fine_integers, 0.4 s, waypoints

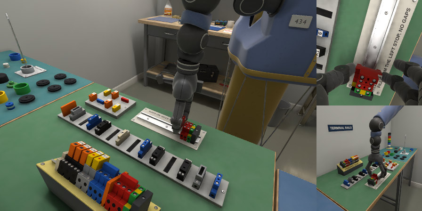R 522 -441 52, 1 -1 -100, -100 9 -1, 61, tips 0 -38 177, 15 58 178, -15 34 178. Camera 983 -429 418, -81 -15 -56, -21 98 5
52190,-44053,5241,21234,-23136,148,6128,0,-3761,17659,1517,5844,17805,-1517,3391,17810

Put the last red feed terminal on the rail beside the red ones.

52127,-43978,4689,21258,-23163,61,4692,0,-2654,17446,1517,5878,17804,-1517,1763,17358
